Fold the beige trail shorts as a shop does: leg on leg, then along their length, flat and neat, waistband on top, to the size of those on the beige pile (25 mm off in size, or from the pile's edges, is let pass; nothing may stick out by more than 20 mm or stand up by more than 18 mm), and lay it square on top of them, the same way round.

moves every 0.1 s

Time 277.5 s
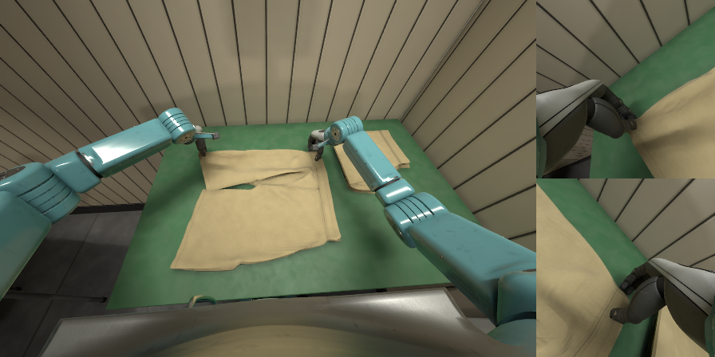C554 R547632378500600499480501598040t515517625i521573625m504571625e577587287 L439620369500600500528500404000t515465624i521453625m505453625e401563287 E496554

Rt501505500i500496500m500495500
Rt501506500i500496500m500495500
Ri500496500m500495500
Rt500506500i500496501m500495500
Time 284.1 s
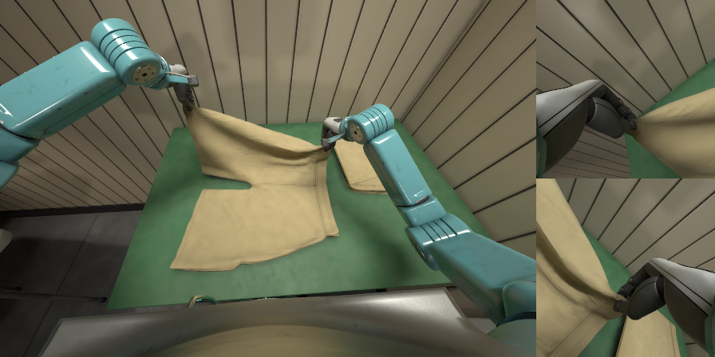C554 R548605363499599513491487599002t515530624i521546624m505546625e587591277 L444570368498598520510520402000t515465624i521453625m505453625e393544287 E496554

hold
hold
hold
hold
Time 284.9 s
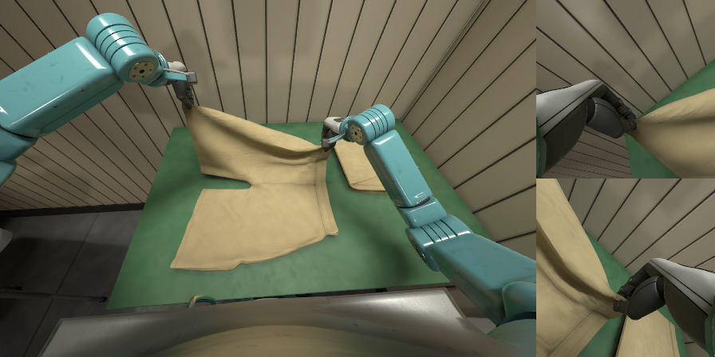C555 R548605362499599514491486599002t515530624i521546624m505546625e588592276 L444569367498598519510519402000t515465624i521453625m505453625e393543286 E496554

B461500499
B454500499
B455501500
B465501500
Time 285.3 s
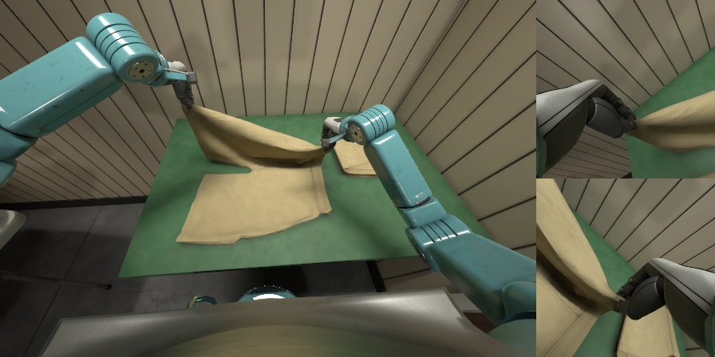C554 R548605362499599514491486599002t515530624i521546624m505546625e587592277 L444569368498598520510520403000t515465624i521453625m505453624e393544287 E496554

B480500500
Lm500509495
hold
hold
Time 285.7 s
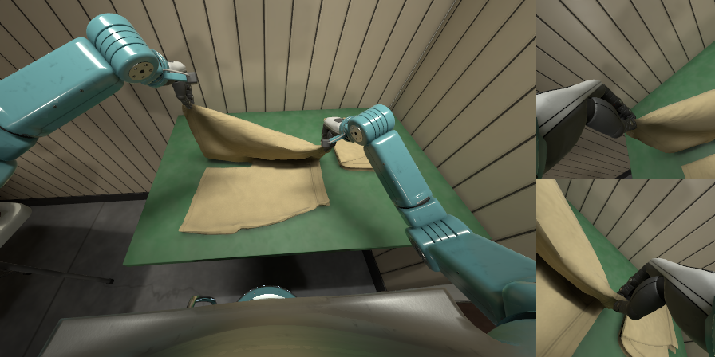C554 R548605362499599514491486599002t515530624i521546624m505546625e587592276 L444569367498598520510520402000t515464624i521453625m504454624e393544286 E496554

hold
Lt504468485
hold
hold
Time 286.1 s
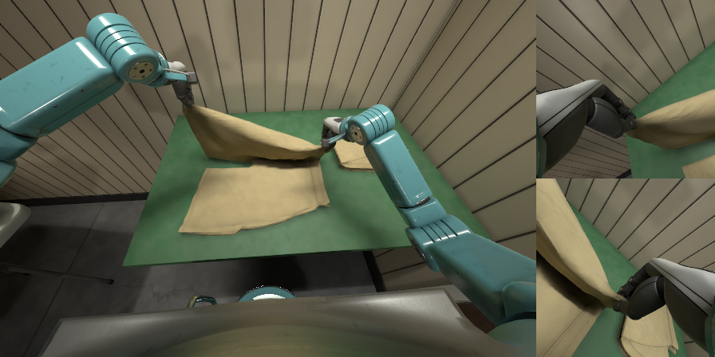C554 R548605362499599514491486599002t515530624i521546624m505546625e587592277 L444569368498598520510520402000t515464624i521453625m504455624e393544287 E496554

hold
R500500500
hold
R500500500
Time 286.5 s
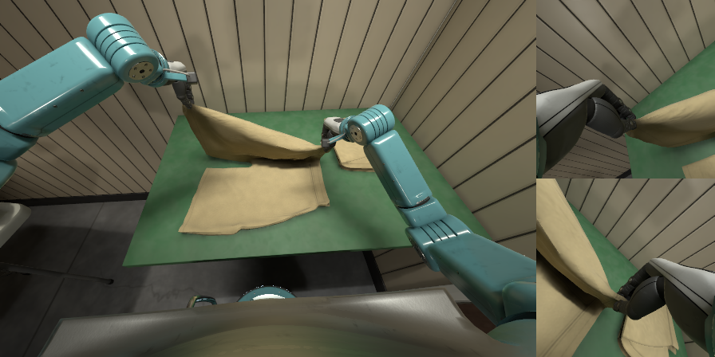C554 R548605362499599514491486599002t515530624i521546624m505546625e587592277 L444569368498598520510520402000t515464624i521453625m504455624e393544287 E496554

hold
hold
hold
hold
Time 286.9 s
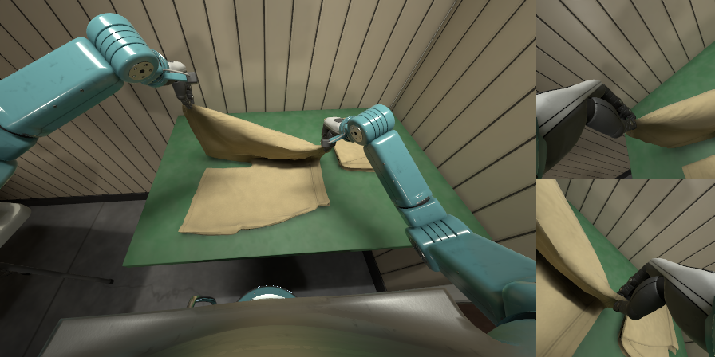C554 R548605362499599514491486599002t515530624i521546624m505546625e587592277 L444569368498598520510520402000t515464624i521453625m504455624e393544287 E496554

hold
hold
hold
hold
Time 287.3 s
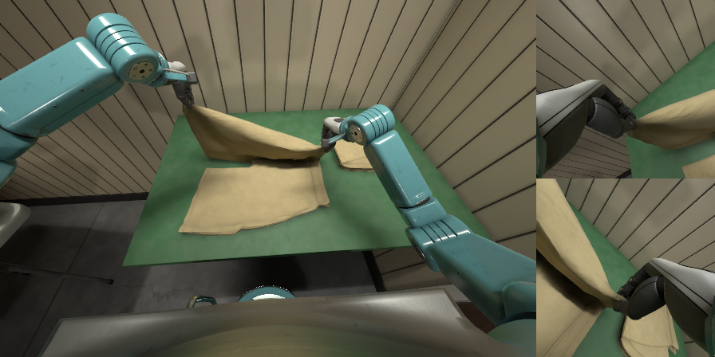C554 R548605362499599514491486599002t515530624i521546624m505546625e587592277 L444569368498598520510520402000t515464624i521453625m504455624e393544287 E496554

hold
hold
hold
hold
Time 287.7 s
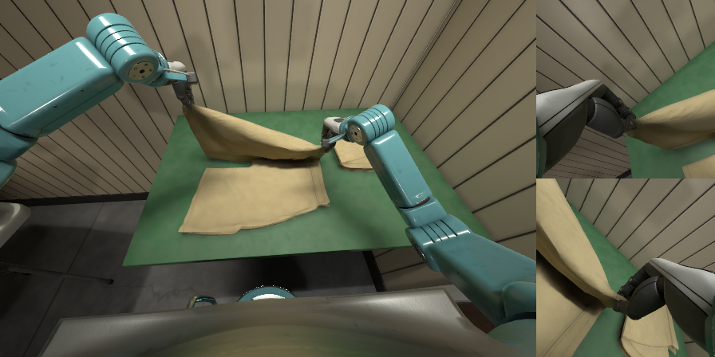C554 R548605362499599514491486599002t515530624i521546624m505546625e587592277 L444569368498598520510520402000t515464624i521453625m504455624e393544287 E496554

hold
hold
hold
hold
hold
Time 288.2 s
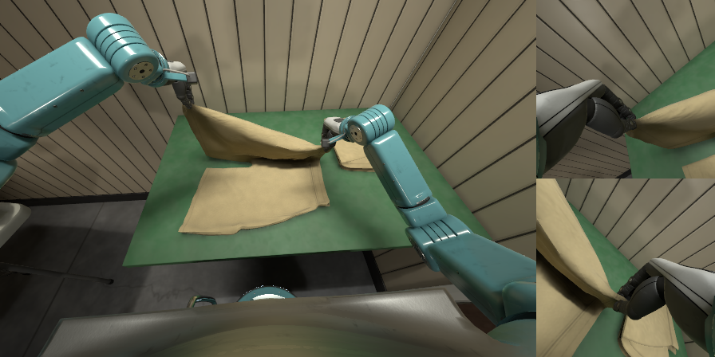C554 R548605362499599514491486599002t515530624i521546624m505546625e587592277 L444569368498598520510520402000t515464624i521453625m504455624e393544287 E496554

R501495495501500500500 L499501494
R501491491502500500500 L499501487501501500500
R501490489502500500500 L499502484
R501491489502500500500 L498504484501501500500
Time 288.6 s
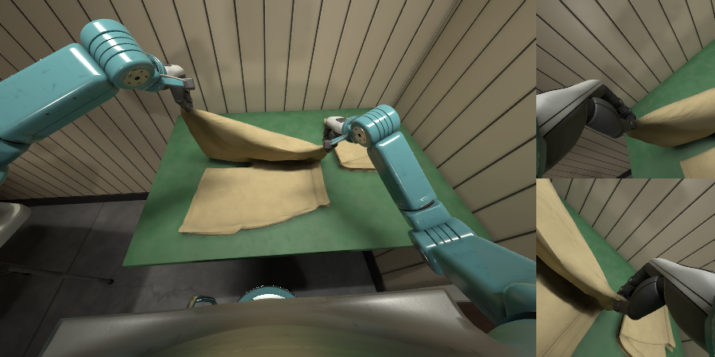C554 R548602359499599516491484598002t515530624i521547624m505546625e589592275 L443570363498598521509521403000t515464624i521453625m504455624e390544284 E496554

R501493489 L498505484501501500500
R501495489502500500500 L498506483501501500500
R501496488 L498507482501501500500
R501497488502500501500 L498508481501501500500
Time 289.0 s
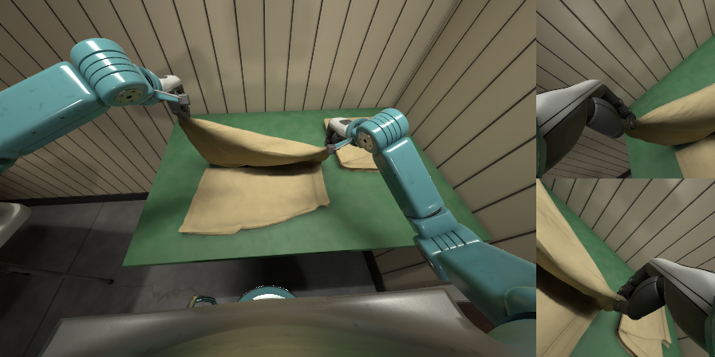C554 R549600355499598519491481598002t515530624i521547624m505546625e591593272 L443572356499597523507523403000t515464624i521453625m504455624e386546280 E496554

R500500488502500501500 L498509481501502500500
R500502488503500500500 L499510481502502500500
R500505488503500500500 L499513480502502500500
R501507488503500500500 L498516479501503500500
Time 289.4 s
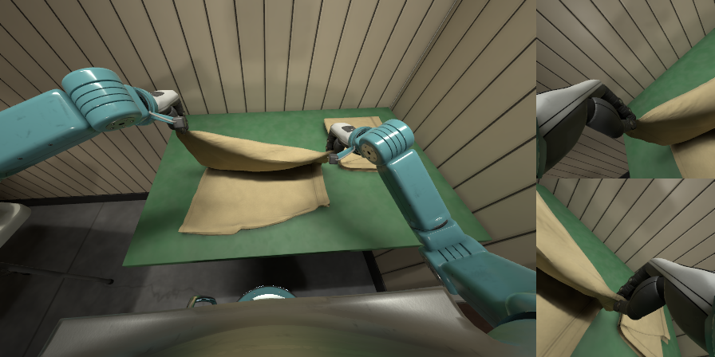C554 R549600350498597523491477597002t515530624i521547624m505546625e593595266 L442577348499597525505525403000t515464624i521453625m504455624e381549274 E496554

R500508488502500500500 L498518478501503500500e488503483
R500509488502500500500 L498519478502502500500
R500510488503500500500 L499520478502502500500
R500511487503500500500 L499521477501502500500
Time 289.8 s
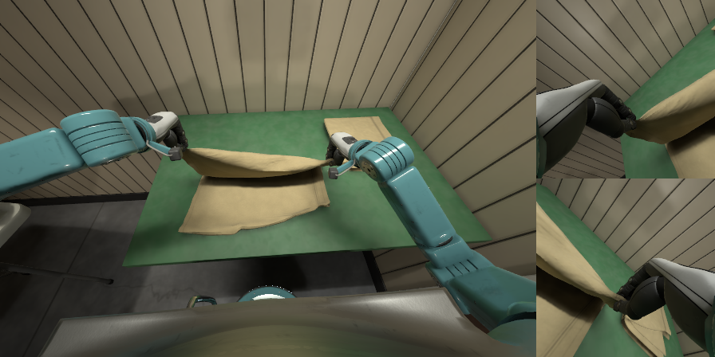C554 R549604345498596527491473596002t515530624i521547624m505546625e595597259 L441585339500596528501528404000t515464624i521453625m504455624e376551266 E496554

R499511487503500501500 L498521477501503500500
R499511487503500501500 L498522477502503500500
R500512487503499500500 L498523477502502500500
R500513486503499500500 L498524477502503500500
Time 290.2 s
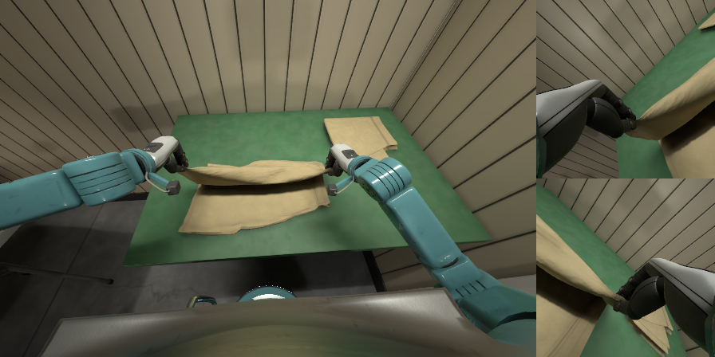C554 R548609339497595531491469595002t515530624i521547624m505546625e597599250 L440594329501595531498531405000t515464624i521453625m504455624e373554258 E496554

R499514486503499500500 L498526476502503500500
R499516486504499500500 L498527475502503500500
R499516486504499501500 L498527476502503500500
R499516486503499501500 L498527477502503500500
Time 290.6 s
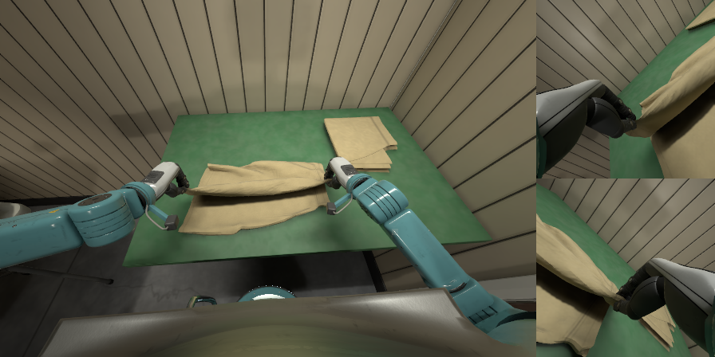C554 R548615333496593536490464593002t515530624i521547624m505546625e598600240 L440605319503594534493534406000t515464624i521453624m504455624e370557249 E496554

R499515488503499500500 L498526479502503500500
R498514489503499500500 L498523480502503500500
R499512491503499501500 L499520482502502500500
R499511492503499501500 L499518484502502499500e499501492
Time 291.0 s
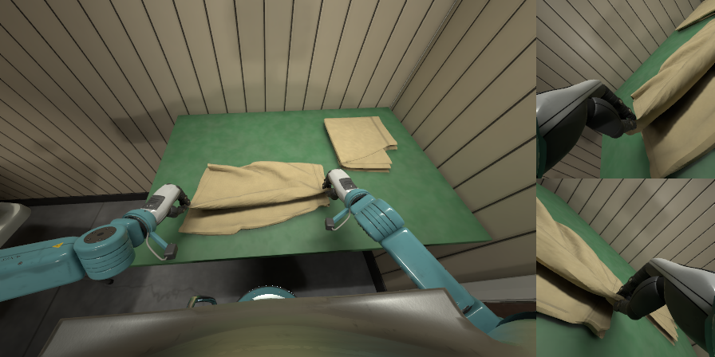C554 R547621329495592540488460591002t515530624i521547624m505546625e597600231 L439615310504593536490537408000t515464624i521453624m504455624e369559242 E496554

R499511492502499500500 L499518485
R499510492501499500500 L499517486501502500500
R500510493502499500500 L499516487501502500500
R500509494502499500500 L499515487501502500500
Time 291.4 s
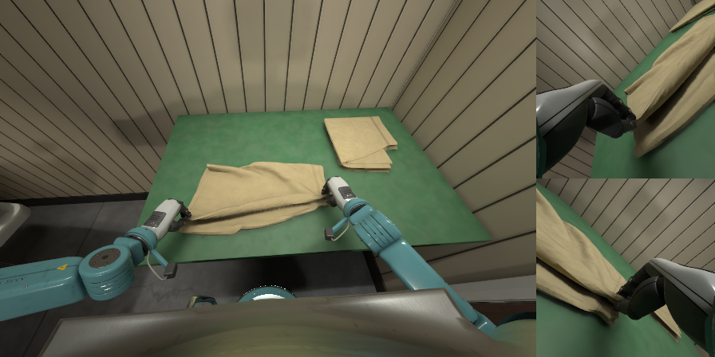C554 R547625326494590543487457589002t515530624i521547624m505546625e597600225 L439622304506592538487539409000t515464624i521453624m504455624e369560239 E496554

R499509494502499500500 L499513488501502500500
R499508494502499501500 L499512489502502500500
R500507495502499501500 L499512491
R500506497501499500500 L500510492501502499500
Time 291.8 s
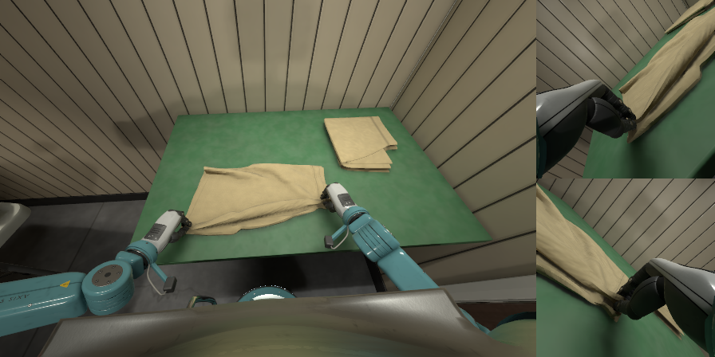C554 R546629323493589545486454588002t515530624i521547625m505546625e596600221 L438628300507591540485541410000t515464624i521453624m504455624e369562237 E496554

L500505496
R499502499
R500501499
L500500500
hold
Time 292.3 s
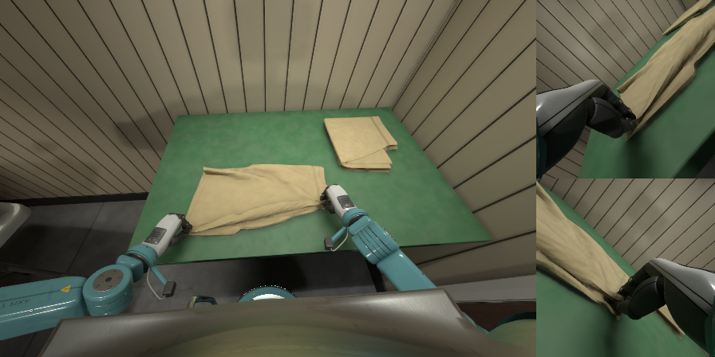C554 R546630323493589545486454588002t515530624i521547625m505547625e596600220 L439629299508591540484541410000t515464624i521453624m504455624e369562236 E496554

hold
R500497499 L499498499t504468486
R500494498501500500500t503528489i498485492m500494495 L499496498t503473489i498515492m501504497
R500494498t502514496i499502499m499507499 L499496498t502490496i500497500m500491500
R500496499t500499500i500517501m499517500 L499497498t500507500i500484501m500482502
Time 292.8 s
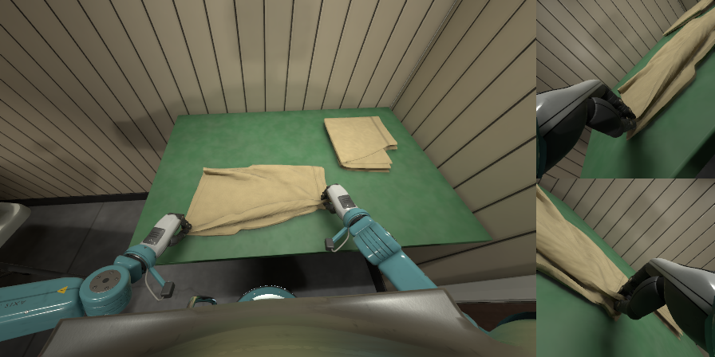C554 R546628322493588546486453587002t515531624i521549625m505549625e596599219 L438628298508591540484541410000t515463624i521451625m505452624e368561236 E496554

Rt500494500i500515500m500520500 Lt500512501i500480501m499478502
Rt500490501i500519500m500517500 Lt500516501i499482499m500483501
R500499500t500493501i500511500m500509500 Lt500509501i500490500m500492500
Ri500505500m500502500 Lt500503500i500497500
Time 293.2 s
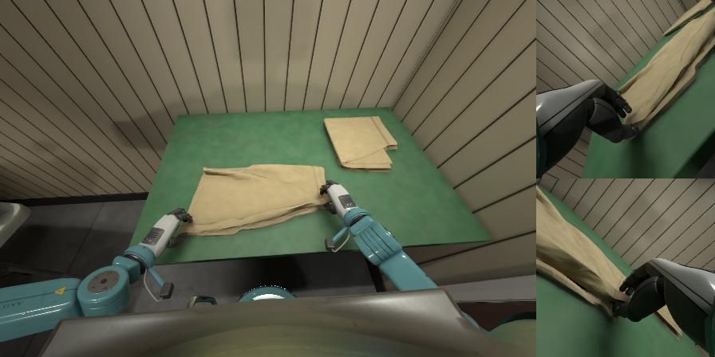C554 R546627322493588546486453587028t515525624i521568625m504569625e596599219 L438628298508591540484541410029t515475624i521431625m504431625e368560235 E496554

Rt500500501
Rt500501500 Lt500499500i500501500
hold
R500500500499500500500e505497503
R500500499497499500500 L500499499497501501500
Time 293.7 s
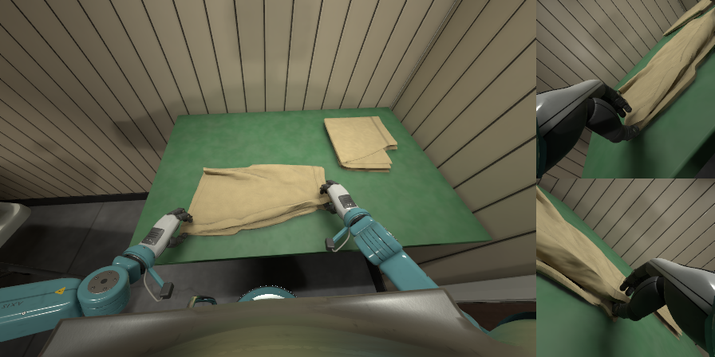C554 R546627322493589546486454587028t515526624i521569625m504568625e597599220 L438628298508591540484541410029t515475624i521431625m504431625e368560236 E496554

R500499496494499499500 L500499497493503502500
R501499493493499499500 L500499495492504502500
R501499490493499499500 L499499493492504502500
R501499488493499498500 L499499491491503502500
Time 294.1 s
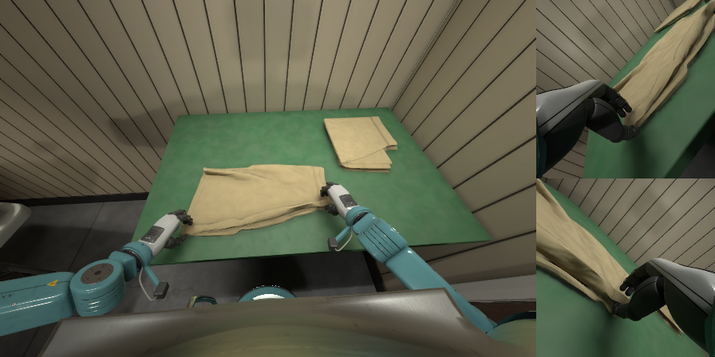C554 R547627319493593537484462591028t515526624i521569625m504568625e601597223 L438628295507595530479531407029t515475624i521431625m504431625e367557235 E496554

R501499487493499498500 L499498492491503502500
R501499489493499499500 L499498494491504502500
R501499491493498499500 L498498496491504502500
R501497494492498498500 L498497499491505503500
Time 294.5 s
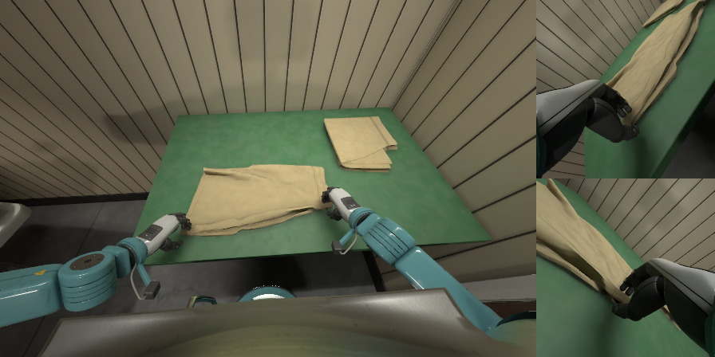C554 R547627314495596528481472594028t515526624i521569625m504568625e604595224 L437627292505598517473518405029t515475624i521431625m504431625e366553236 E496554

R501494497491499498500 L498496501491507503500
R500490498491499498500 L497492503491508503500
R501487499491498498500 L497489504492508503500
R501483499491498498500 L498487505492508503500
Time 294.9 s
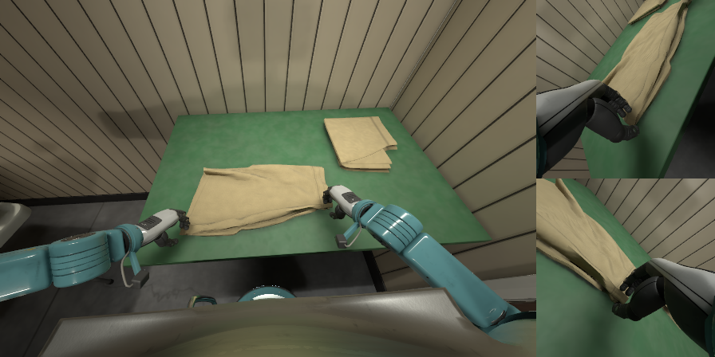C554 R548623312497599515479485597028t515526624i521569625m504568625e606594232 L436624293502600504462504408029t515475624i521431625m504431625e365549237 E496554

R501483500491499498500 L499487505492507503500
R501489500494499499500 L499492504494504502500
hold
hold
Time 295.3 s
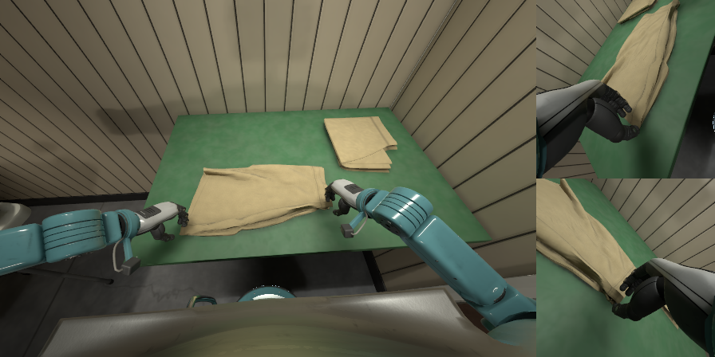C554 R548619312499600506477494597028t515526624i521569625m504568625e607594239 L436620294499600496456496410029t515475624i521431625m504431625e365548239 E496554

hold
R494500504500494500500t500496500i500503500m500503500 L508500505500504500500t500503500i500497500m500498500
R488500507500487500500t500490500i500509500m500509500 L516500509500508500500t500508500i500492500m500492500
R486500508499484500500t500485500i500514500m500514500 L519500512500510499500t500514500i500486500m500487500
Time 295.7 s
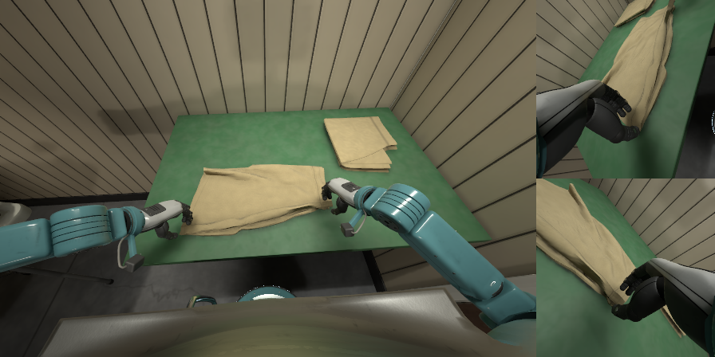C554 R546619313498600506468494595034t515522624i521572625m504571625e607593242 L439620296498600496451496413034t515477624i521429625m504429626e366550242 E496554

R487500508499484499500t500483500i500517500m500517500 L518500511500510499500t500517500i500483500m500483500
R487500507500484499500t500482500i500518500m500518500 L517500510501509499500t500519500i500482500m500482500
R488501507500484500500t500481500i500517500m500518500 L516500510501509500500t500519500i500482500m500482500e507505519
R489501507499484500500t501484499i500517499m500518500 L516500510500510500500t500518499i500483499m500482500e506503519
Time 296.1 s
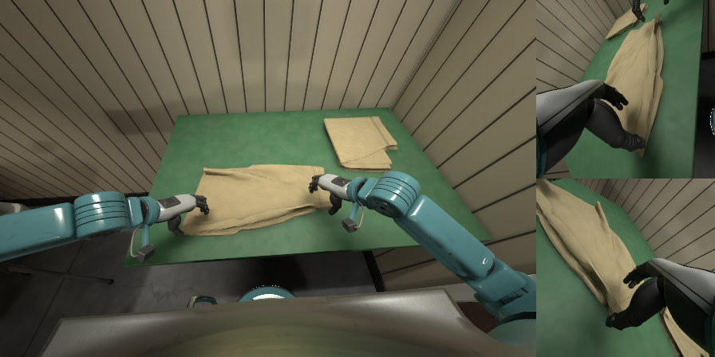C554 R540619317498600505447495584077t515501625i521593625m504593625e608591249 L446620300499600497439497421077t515499625i521407626m504408626e369553250 E496554

R489501507499484500500t500486498i500512499m500514500 L515500510500510500500t500514498i500488498m500486499e507503518
R489500506500484500500i500507499m500508500 L515501509500509499500i500493498e507503516
R489500505500485500500 L514501508501509499500i500497499
R490501505500485500500t500499500 L513501508501510499500m500499500
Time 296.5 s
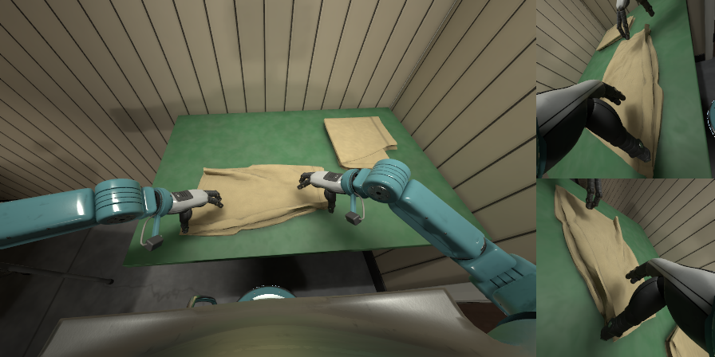C554 R535619319498600504428496570096t515488623i521606624m504606625e608589256 L453621304499600497429497430096t515512623i521395624m504394625e372554257 E496554

R491502505499484500500 L513500508500510500500
R491501505499484499500 L512500507500509500500
R491501505500484499500 L511501506500509499500
R492501504500484500500 L510501505500510499500
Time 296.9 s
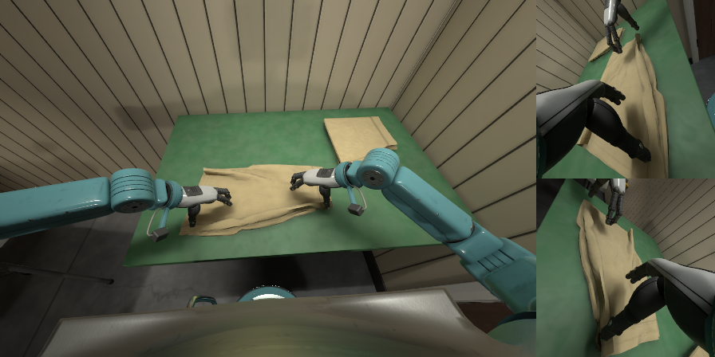C554 R531620321499600502414498551096t515488623i521606624m504606625e606587263 L458621307499600497419498441096t515513623i521394624m504394625e375555263 E496554

R493501504499484500500 L510501505500510500500
R493502503499485500500 L509501506501509500500
R494502503500485500500 L508501505501509499500
R495502503500484499500 L507501504500509499500
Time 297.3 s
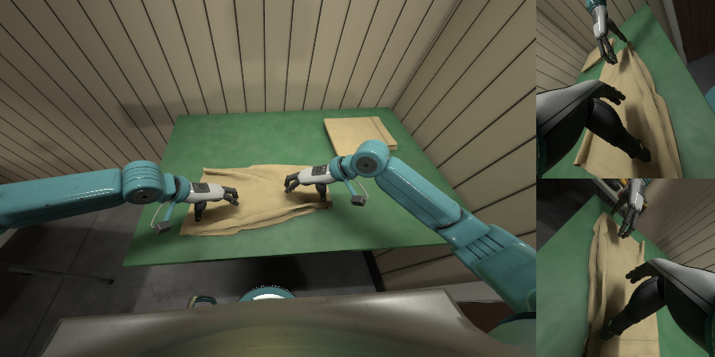C554 R529620322498600501404498530096t515488623i521606624m504606625e604586269 L462621309499600498412499453096t515513623i521394624m504394625e378555268 E496554

R495502503499484499500 L507501503500510500500
R495502502499484500500 L506502503500510500500
R497502502500484500500 L504502503500509499500
R497502501500484499500 L503501502500509499500
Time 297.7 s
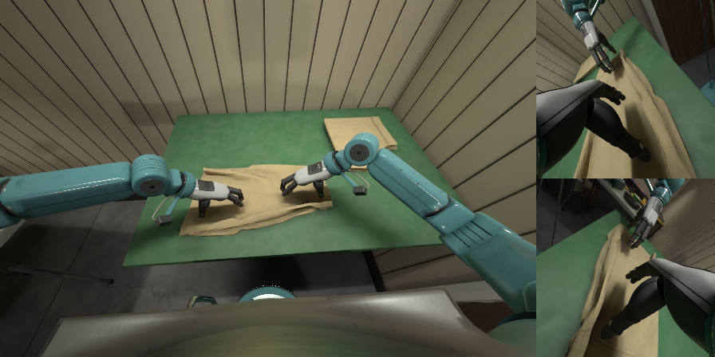C554 R527621324499600500400499506096t515488623i521606624m504606625e600585275 L464622311500600498406499466096t515513623i521394624m504394625e381555271 E496554

R498503501499485499500 L503501501501510500500
R498503501499485499500 L502502501501510500500
R499503501500485499500 L501503500500509500500
R500506500500491500500 L500505500
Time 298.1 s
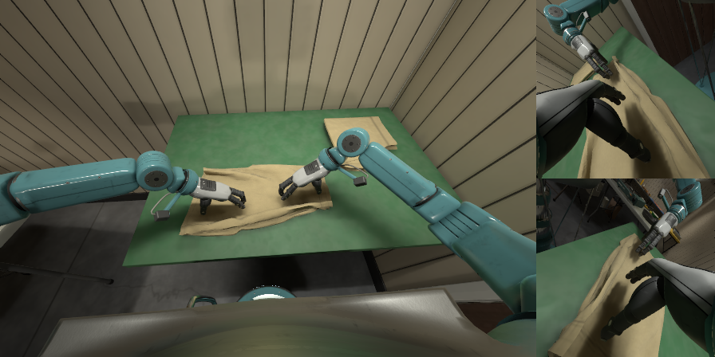C554 R526623324500600500401500483096t515488623i521606624m504606625e596584280 L465623311500600499402500480096t515513623i521394624m504394625e382555273 E496554

R500510499500497500500 L501508499
R500514499 L501512499500500500500
R500515499 L500513499
R500513499 L499512499
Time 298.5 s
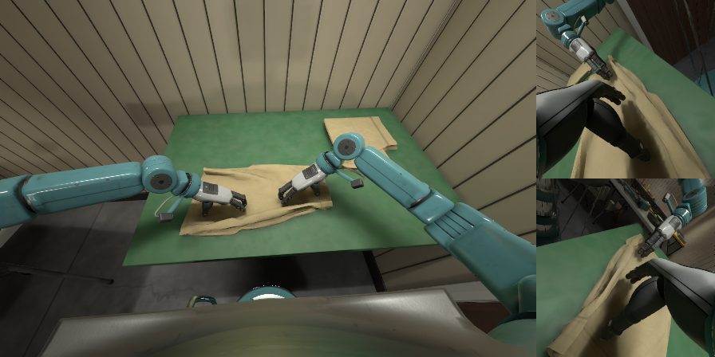C554 R526628324500600500402500480096t515488623i521606624m504606625e595585279 L465627311500600499402500481096t515513623i521394624m504394625e383557274 E496554

R500510499 L500509498
R501506498 L500505497
R501502496500499500500 L500502495500501500500e499498500
R502500494 L500500492e497497499
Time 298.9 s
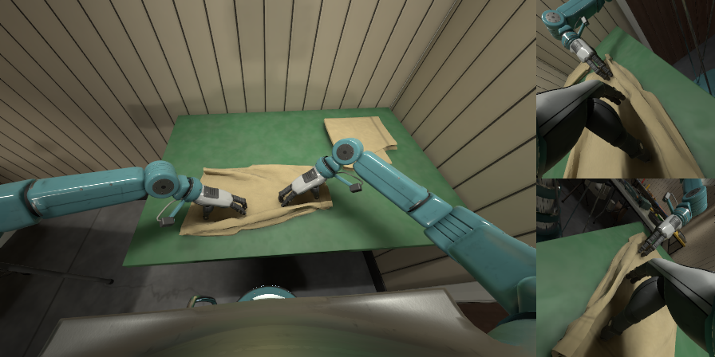C554 R526631323500600499402500480096t515488623i521606624m504606625e595586278 L465630309500600499402500482096t515513623i521394624m504394625e383558273 E496554

R502500492500499500500 L500499491e496498496
R503500490 L499500488e495499494
R504500488500499500500 L499500486500501500500
R504500487 L499500485
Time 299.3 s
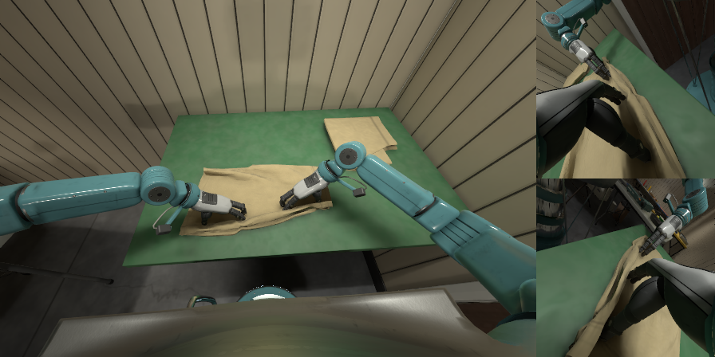C554 R527631318500600500402500478096t515488623i521606624m504606625e598586275 L465630305500600499402500482096t515513623i521394624m504394625e382557271 E496554

R504499487500499500500 L499500485
R505500487 L499500484
R505501486 L499500484500501500500
R505501486499499500500t501500500 L498500484
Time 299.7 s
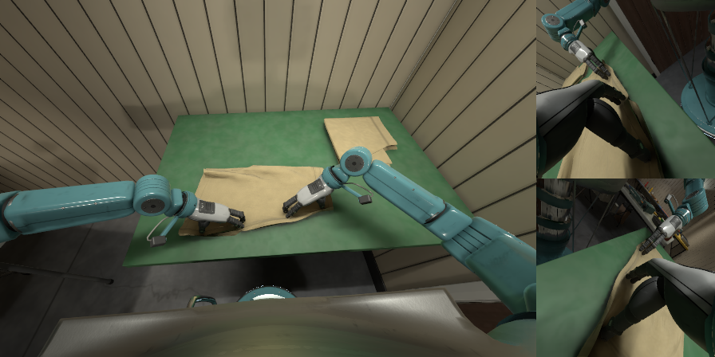C554 R529630313500600500403500478096t514488623i521606624m504606625e602586271 L464630298500600499401500483096t515513623i521394624m504394625e379557268 E496554

R505500487 L498500485
R505500488500499500500 L498500487
R504500489500499500500t501499500 L498500488500501500500
R503500491500499500500 L497501491
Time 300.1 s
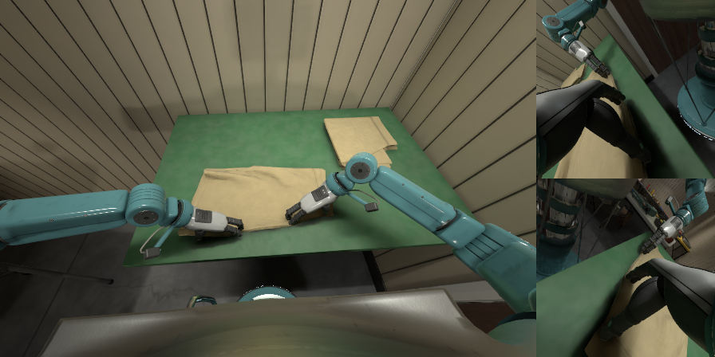C554 R531630308500600500403500476096t515488623i521606624m504606625e605586268 L464630292500600499401500484096t515513623i521394624m504394625e377557265 E496554

R503500493 L497500493
R503497494 L497497495
R503494496t500501500 L498493497
R502489496 L497488498
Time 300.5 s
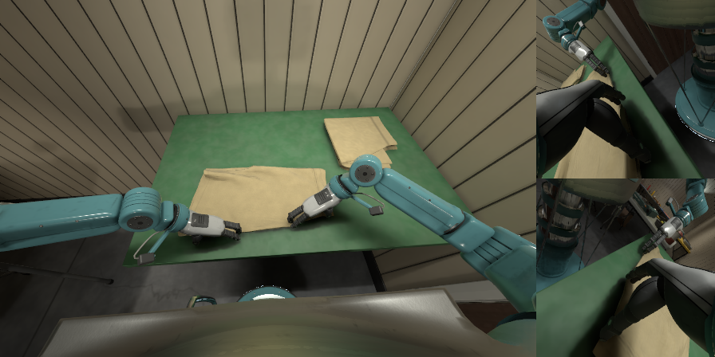C554 R533629305500600500403500476096t516487623i521606624m504606625e607585266 L462628290500600499401500484096t515513623i521394624m504394625e376557263 E496554

R502485497 L497485498
R502482498 L497482498
R502482499 L497482499
R501489499 L498488500
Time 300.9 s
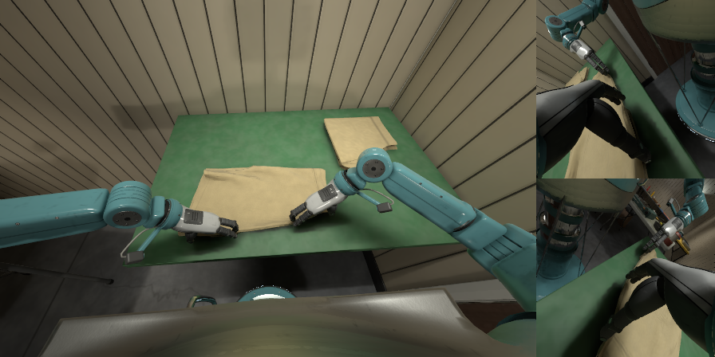C554 R533622304500600500403500476096t516488623i521606624m504606625e609582267 L461621289500600499401500484096t515513623i521394624m504394625e374553261 E496554

R500496500
hold
R500500500
hold
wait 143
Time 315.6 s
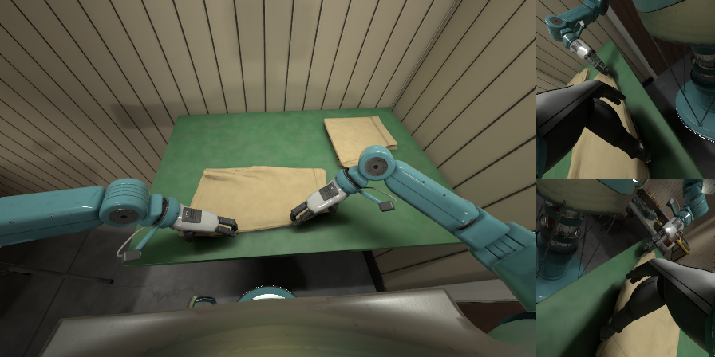C554 R533621304500600500403500476096t516488623i521606624m504606625e609582267 L461620289500600499401500484096t515513623i521394624m504394625e374552261 E496554

R502496505500503500500 L493500513500500498500
R504492509500507500500 L486501526500500496500
R505491511500510500500 L483502531501499495500
R505491510500510500500 L485503527501499495500
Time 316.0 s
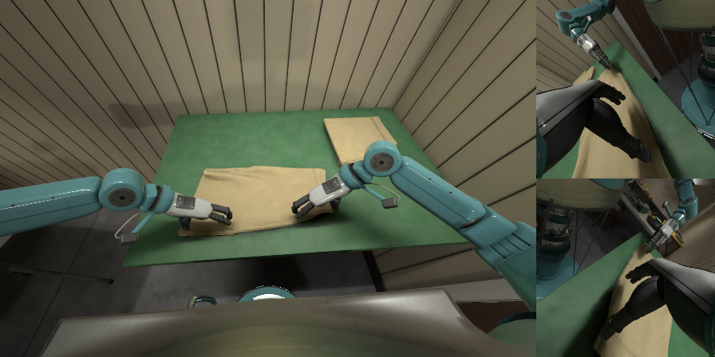C554 R535618307500600499401500486096t516488623i521606624m504606625e610581267 L456621299506600500401505484096t515513623i521394624m504394625e373551260 E496554

R505492510500509500500 L487504522501500495500
R504492509500509500500 L489505518501500495500
R503494508500509500500 L492506512501499496500
R502496507500510500500t499506502i500497501m500497500 L494506507501499496500
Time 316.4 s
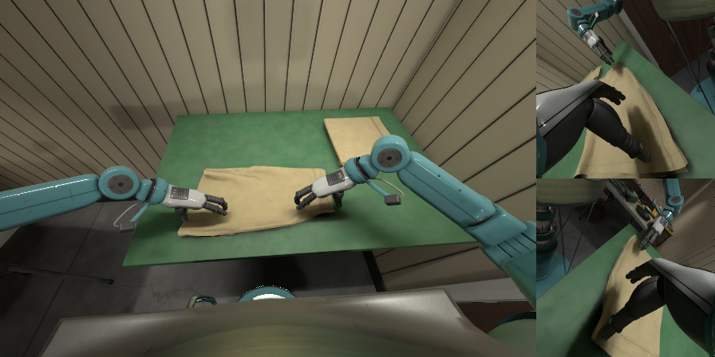C554 R537615311500600499400500500096t516488623i521606624m504606625e612579267 L452623306512599501402512483096t515513623i521394624m504394625e373553259 E496554

R501498505500511500500t499511501i500492501m500491500 L496509503e500501499
R500499505500513501500t500514501i500489501m500488500 L497512500
R500500505500513502500t500510500i500488500m500488500 L499512498
R500500504500513502500t500510500i500489500m500488500 L500510496
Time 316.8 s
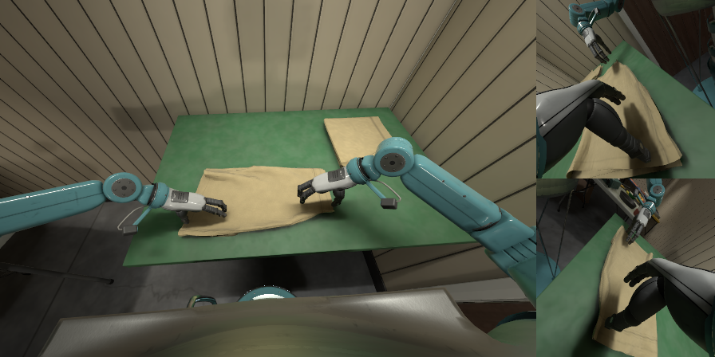C554 R537615313498600499402498518075t515503625i521592625m504593625e613579265 L451628306514599501402514483096t515513623i521394624m504394625e373554259 E496554

R500499504500513501500t500511500i500489500m500488500 L499506494
R500499504500514501500t500511500i500489500m500488500 L498503492
R500500504500514501500t500506500i500496500m500498500 L499501489
R500500504500513501500t500499500m500499500 L499500487
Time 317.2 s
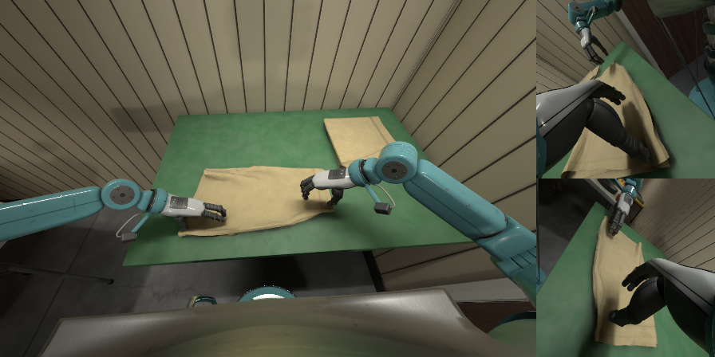C554 R537615315497600500407497538054t515513625i521582626m504583625e614580262 L450629302514599501402514483096t515513623i521394624m504394625e372554257 E496554

R500499504500513501500t500498500i500499500m500499500 L498500484
R500499503500513502500t501510498i500491499m500494499 L498500483
R500500504500514502500t500501500i500498500m500498500 L499500483
R500500504500514501500t500505500i500497500m500498500 L499500483
